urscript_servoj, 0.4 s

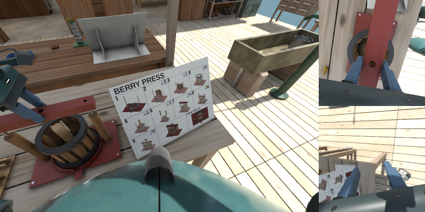R joints 142 104 -111 121 -91 102 74, 337 -460 305, 35 0 -94, -77 -57 -28, 52. L joints 94 88 -81 124 103 -91 148, 342 340 251, 8 -18 -98, -94 -35 -1, 38. Torso joints 377. Base. Head 0 49. Camera 108 0 543, 66 0 -75, 0 -100 0
servoj([2.4848, 1.8210, -1.9435, 2.1200, -1.5949, 1.7869, 1.2855]) # right
rq_move(134) # right
servoj([1.6413, 1.5420, -1.4169, 2.1727, 1.8019, -1.5810, 2.5794]) # left
rq_move(167) # left
set_torso([0.377])
set_base([0.000, 0.000, 0.0000])
set_head([0.0001, 0.8477])

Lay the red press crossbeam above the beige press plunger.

servoj([1.6335, 1.5440, -1.4198, 2.1681, 1.7992, -1.5706, 2.5693]) # left
rq_move(254) # left
